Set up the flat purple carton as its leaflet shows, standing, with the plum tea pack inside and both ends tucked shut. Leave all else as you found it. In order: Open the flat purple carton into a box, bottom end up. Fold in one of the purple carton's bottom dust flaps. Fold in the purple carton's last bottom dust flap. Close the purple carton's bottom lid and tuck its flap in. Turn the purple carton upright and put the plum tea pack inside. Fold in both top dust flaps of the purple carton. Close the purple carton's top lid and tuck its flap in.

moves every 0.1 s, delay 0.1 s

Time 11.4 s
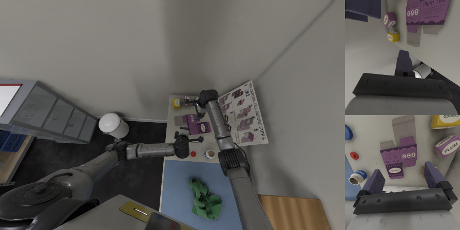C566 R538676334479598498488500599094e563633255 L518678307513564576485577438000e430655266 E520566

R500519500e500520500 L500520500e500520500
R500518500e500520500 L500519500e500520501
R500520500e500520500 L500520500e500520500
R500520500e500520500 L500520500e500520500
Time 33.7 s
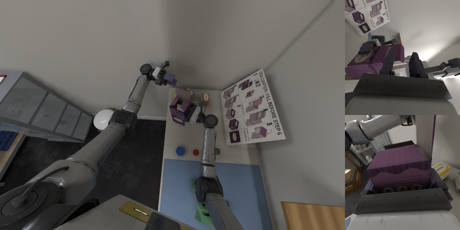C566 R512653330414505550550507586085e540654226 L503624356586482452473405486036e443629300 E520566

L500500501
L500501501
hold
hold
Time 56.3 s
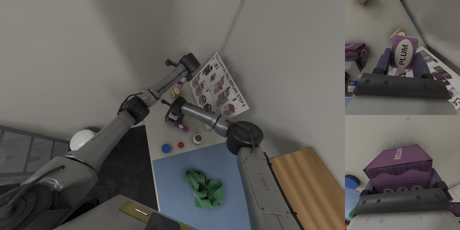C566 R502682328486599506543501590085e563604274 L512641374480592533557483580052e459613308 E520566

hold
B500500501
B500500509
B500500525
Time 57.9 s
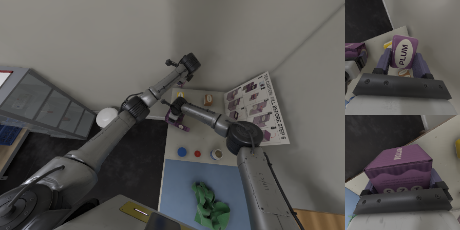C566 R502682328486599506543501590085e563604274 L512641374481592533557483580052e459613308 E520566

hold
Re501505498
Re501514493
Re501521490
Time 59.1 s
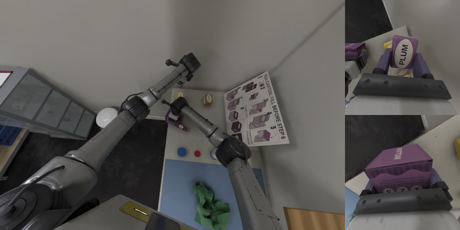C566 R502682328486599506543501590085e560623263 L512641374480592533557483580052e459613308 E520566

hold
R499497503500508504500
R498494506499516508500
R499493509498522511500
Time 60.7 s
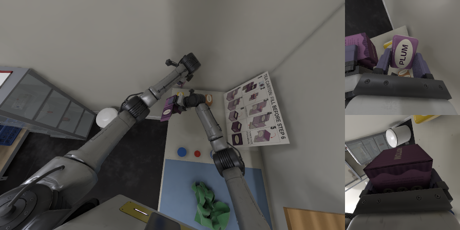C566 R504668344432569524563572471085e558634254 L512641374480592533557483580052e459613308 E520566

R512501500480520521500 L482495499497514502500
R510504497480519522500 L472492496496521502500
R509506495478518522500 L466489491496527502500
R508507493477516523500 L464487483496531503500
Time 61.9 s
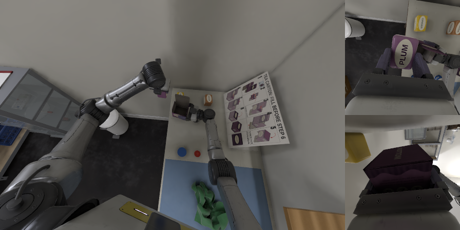C566 R514676337406515532469508405085e553643245 L487630344508594533597499477052e411617305 E520566

R503510492 L529520468e518516495
R502509494 L533527477
R501508495 L534529485
R500508498 L532529492
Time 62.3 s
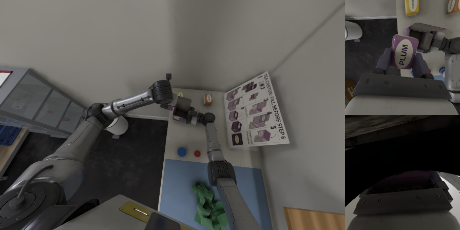C566 R515680333406512532468500405085e553644243 L500640329510594532595500468052e420625302 E520566

R500509499 L529527497
R500508501 L525523500
R500507501 L519518501
R500504500 L510510501
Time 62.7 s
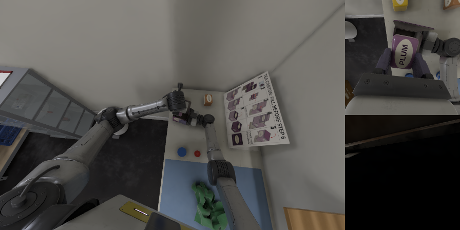C566 R515684333406512532468500405085e553643245 L511650328510594532595500469052e428628301 E520566

L503503501
hold
hold
L500508503
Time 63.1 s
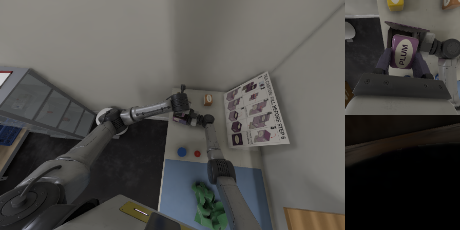C566 R515684333406512531468500405085e553643245 L513653328510594532595500469052e430629300 E520566

L501517506500500499500
L501522506
L501522505
L501524503
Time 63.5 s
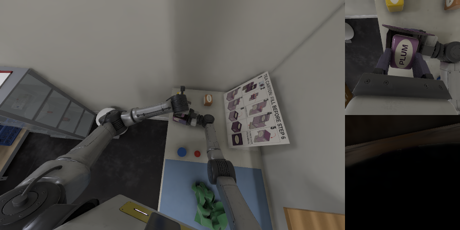C566 R515684333406512531468500405085e552643245 L514659330511594532595499469052e430631298 E520566

L501526501
L500528500e499505495
L500528500
L499526500
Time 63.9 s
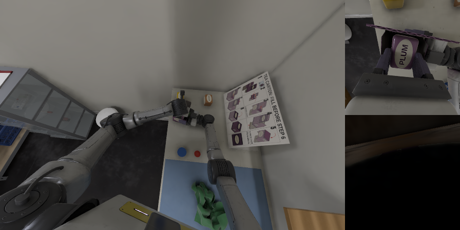C566 R515684333406512531468500405085e552643245 L514671331511594532595499469052e430634296 E520566

L500523499
L500516500
L500510500501500500505
L500505500
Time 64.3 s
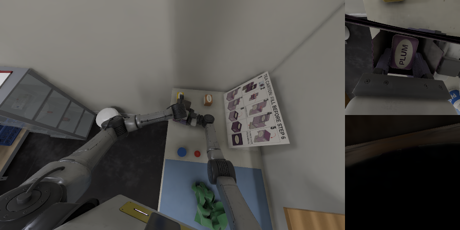C566 R515684333406512531468500405085e552643245 L514681332511594532595500469052e431637293 E520566

hold
hold
hold
hold
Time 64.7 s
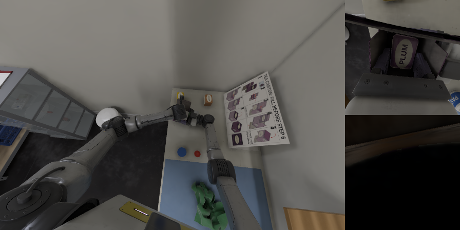C566 R515684333406512531468500405085e552643245 L514682331511594533595500469057e431637293 E520566

L500499500
L500493499
L500484499
L500475500
L499470500
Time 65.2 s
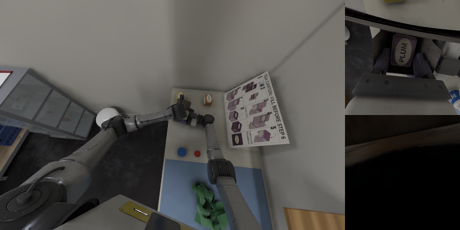C566 R515684333406512531468500405085e552643245 L514679331511594533595500469057e430636294 E520566

L499470500
L500476500
L500486500
hold
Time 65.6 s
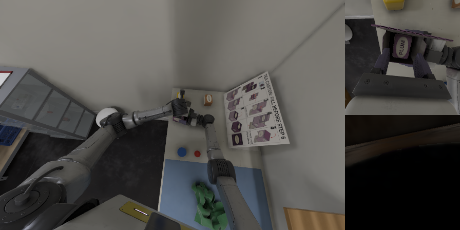C566 R515684333406512531468500405085e553643245 L514667331511594533595500469057e430633296 E520566

hold
hold
L499496507498500495537e493496503
L498492513496500489500
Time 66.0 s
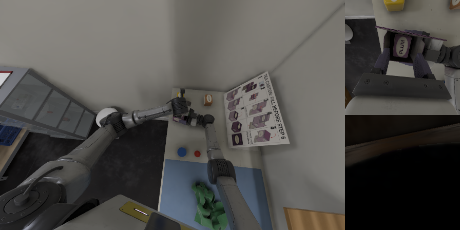C566 R515684333406512531468500405085e552643245 L514665331512594532595499468057e430633297 E520566

L496492512495500486500
L495496504495500485500
L496500501496500486500
L497506500497500489500
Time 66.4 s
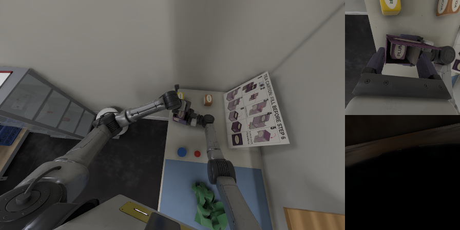C566 R515684333406512531468500405085e553643245 L512663336534591525592474470084e421633295 E520566

L500510500498500494500
L503512499
L509509497
L513507495501500503500
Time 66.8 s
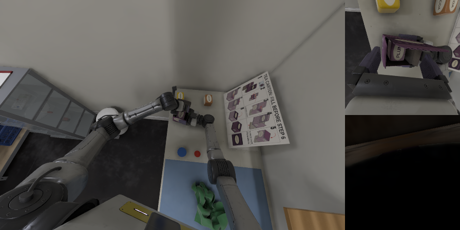C566 R515684333406512531468500405085e553642245 L514667335538589523590469470094e421635293 E520566

L510507496503500509500
L505509498505500514500
L502510499505500517500
L500509499505500516500
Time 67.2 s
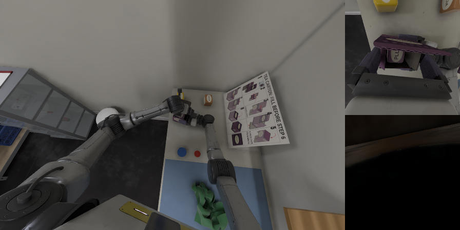C566 R515684333406512531468500405085e553643245 L517670334524593528594485469094e427635294 E520566

L498507500504500510500
L495506501502500505500
hold
hold
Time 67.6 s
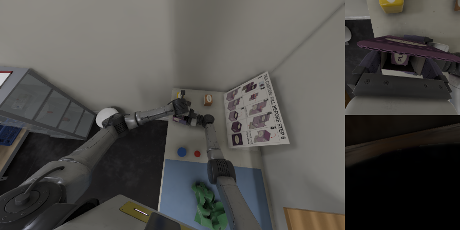C566 R515684333406512531468500405085e552642245 L515673334511594533595500468094e432634296 E520566

L499500500500500500460
L499500500500500500460
L499500500500500500460
hold
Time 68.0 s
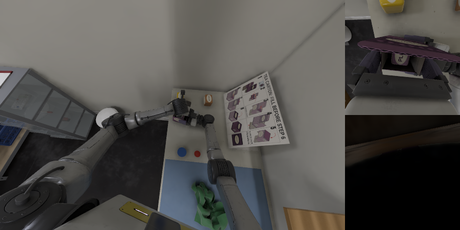C566 R515684333406512531468500405085e552642246 L515673334511594533595500468091e432634296 E520566

L500500500500500500460
L500500500500500500490
L501500500500500500490
L500500500500500500482
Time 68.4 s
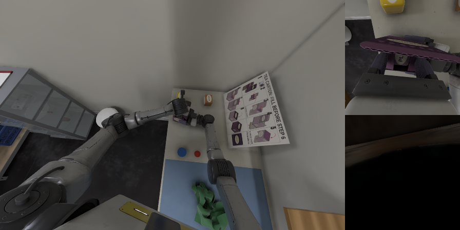C566 R515684333406512531468500405085e553643245 L515673335511594533595500469059e432634296 E520566

hold
hold
hold
L500501499
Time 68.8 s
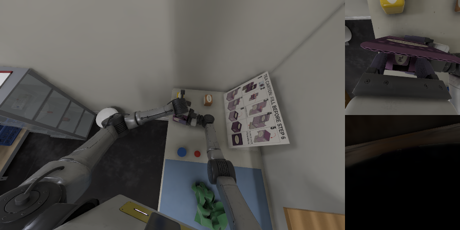C566 R515684333406512531468500405085e552642245 L515672335511594533595500468058e432634296 E520566

hold
hold
L500502500
L500506500
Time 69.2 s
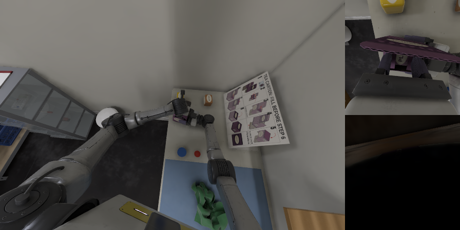C566 R515684333406512531468500405085e552643245 L515673335511594533595500468046e432634296 E520566

L500510499
L500512499
L499510500
L499506500
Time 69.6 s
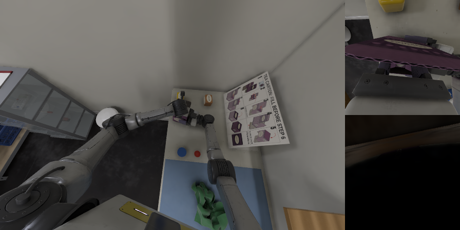C566 R515685333406512531468500405085e552643245 L515676335511594533595500468046e432635295 E520566

hold
hold
hold
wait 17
L500501499
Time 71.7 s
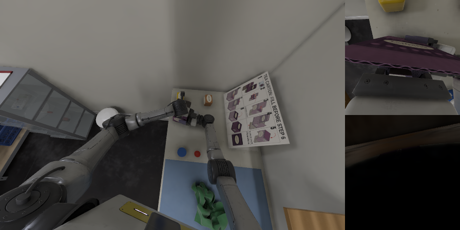C566 R515685333406512531468500405085e552643245 L515677335511594533595500468046e432635294 E520566

L500495499e499496504
L500488499
L499482500
L500481500
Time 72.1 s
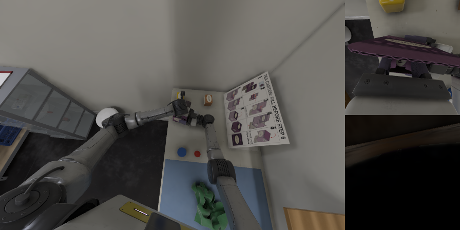C566 R515685333406512531468500405085e552642246 L515674334511594533595500468046e432634296 E520566

L500487500
hold
L500500500
hold
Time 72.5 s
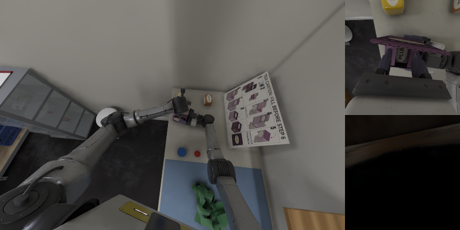C566 R515685333406512531468500405085e552642246 L515669335511594533595500469046e432633297 E520566

hold
hold
hold
L501500499
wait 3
L495498500496495492468
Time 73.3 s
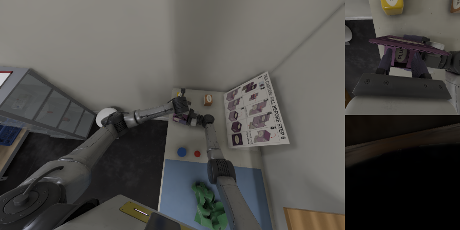C566 R515685333406512531468500405085e552642246 L515669334511594533595500468046e432633297 E520566

L489495500493489483500
R500499499 L485494500490486478500
R500496499 L486492500487485476500
R500491500 L487489502484484475500
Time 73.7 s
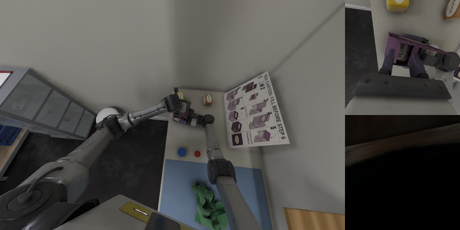C566 R515684333406512531468500405085e553643245 L511666335531592525595472486028e421637291 E520566

R500487501500500500500 L486487503482484476500
R500486501 L486486504480484476500e479506485
R500485500e505505492 L487485505479485477500
R500485500 L488484506477486478500
